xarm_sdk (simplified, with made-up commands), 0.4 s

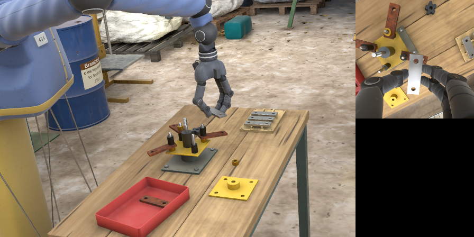R 776 -190 173, 0 1 -100, 77 64 1, 24, tips 0 -24 175, 15 23 177, -15 23 178. Base. Camera 975 -1810 816, -18 91 -37, 98 15 -12
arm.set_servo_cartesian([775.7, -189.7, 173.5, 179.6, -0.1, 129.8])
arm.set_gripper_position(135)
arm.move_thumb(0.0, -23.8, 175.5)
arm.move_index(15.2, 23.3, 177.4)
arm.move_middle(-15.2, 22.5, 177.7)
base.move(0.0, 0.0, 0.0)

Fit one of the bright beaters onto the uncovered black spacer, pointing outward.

arm.set_servo_cartesian([725.2, -290.2, 165.2, 180.0, 0.2, 120.0])
arm.set_gripper_position(53)
arm.move_thumb(0.0, -5.2, 168.5)
arm.move_index(15.2, 8.0, 172.4)
arm.move_middle(-15.2, 7.1, 172.7)
